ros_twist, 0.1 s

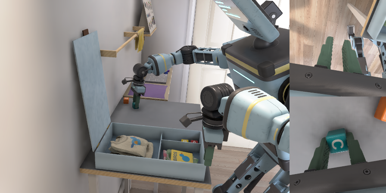R 527 -493 27, 11 3 -99, 25 -97 0, 31. L 375 270 179, 0 0 -100, -27 -96 0, 18. Base. Camera 663 890 648, -13 -92 -38, -99 12 4

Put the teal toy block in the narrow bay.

right_twist: {linear: {x: -0.009, y: 0.007, z: 0.070}, angular: {x: 0.00, y: 0.00, z: 0.00}}
right_gripper: {position: 0.021}
left_twist: {linear: {x: 0.000, y: 0.000, z: 0.000}, angular: {x: 0.00, y: 0.00, z: 0.00}}
left_gripper: {position: 0.018}
cmd_vel: {linear: {x: 0.000, y: 0.000}, angular: {z: 0.00}}
